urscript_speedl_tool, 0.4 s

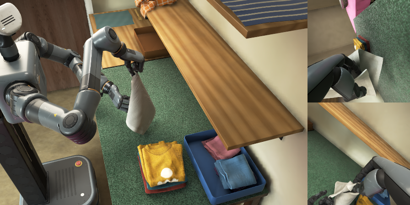R -92 726 972, 0 100 0, 96 0 29, 0, tips 16 37 124, 24 52 125, 6 45 63, -14 43 56. L -111 939 994, 90 42 10, -11 1 99, 15, tips 17 -25 124, 25 -68 125, 6 -44 75, -13 -40 67. Base. Camera 1070, -1 68 73, 100 2 0

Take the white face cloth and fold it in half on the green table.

speedl(in_tool([0.000, 0.000, 0.000, 0.00, 0.00, 0.00]), a=5) # right
rq_move(254) # right
set_thumb([0.000, 0.000, 0.000]) # right
set_index([0.000, 0.000, 0.000]) # right
set_middle([0.000, 0.000, 0.000]) # right
set_ring([0.000, 0.000, 0.000]) # right
speedl(in_tool([0.013, -0.013, 0.006, 0.00, 0.00, 0.00]), a=5) # left
rq_move(241) # left
set_thumb([0.000, -0.018, 0.000]) # left
set_index([0.000, 0.013, 0.000]) # left
set_middle([0.000, 0.000, 0.000]) # left
set_ring([0.000, 0.000, 0.000]) # left
set_base([0.000, 0.000, 0.000])
